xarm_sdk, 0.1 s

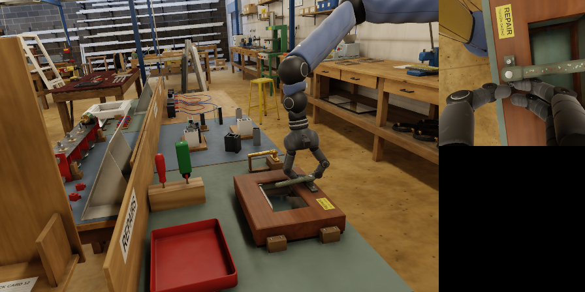R 569 -336 11, -14 16 -98, 98 18 -12, 1, tips 0 -13 159, 15 12 160, -15 9 159. Base. Camera 615 600 494, 23 -91 -35, -97 -21 -9
arm.set_servo_cartesian([568.8, -335.8, 11.0, -173.2, -10.2, 99.1])
arm.set_gripper_position(8)
arm.move_thumb(0.0, -13.2, 158.7)
arm.move_index(15.2, 12.2, 160.2)
arm.move_middle(-15.2, 9.2, 158.8)
base.move(0.0, 0.0, 0.0)

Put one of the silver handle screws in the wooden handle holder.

arm.set_servo_cartesian([568.6, -335.7, 11.0, -173.2, -10.2, 99.1])
arm.set_gripper_position(46)
arm.move_thumb(0.0, -16.2, 158.7)
arm.move_index(15.2, 15.2, 160.2)
arm.move_middle(-15.2, 13.2, 158.8)
base.move(-0.1, 0.0, 0.0)
